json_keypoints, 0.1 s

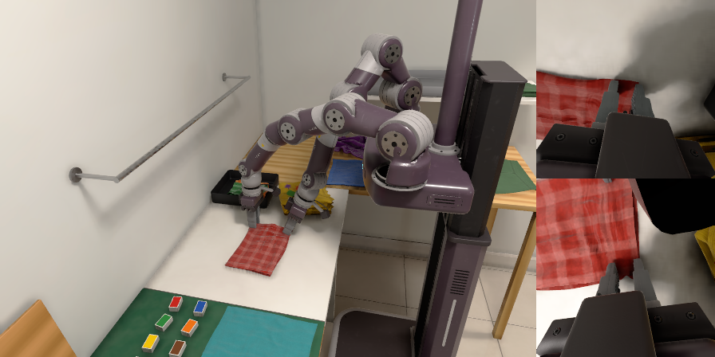R 390 4 778, 40 2 -91, 0 -100 -2, 23. L 522 -11 775, -1 4 -100, -7 -100 -4, 22. Base. Camera 128 1053 1565, 26 -84 -48, -96 -27 -5
{"right": {"points": [341.8, 1.6, 887.9, 390.4, 25.6, 778.7, 390.3, -17.7, 777.7]}, "left": {"points": [522.4, -15.4, 894.9, 520.2, -31.6, 774.2, 523.3, 9.9, 775.8]}, "base": [0.0, 0.0, 0.000]}

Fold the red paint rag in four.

{"right": {"points": [341.8, 4.3, 885.3, 389.9, 25.0, 775.9, 390.0, -9.2, 774.9]}, "left": {"points": [522.8, -13.7, 893.9, 520.6, -27.5, 773.3, 523.3, 9.1, 774.7]}}
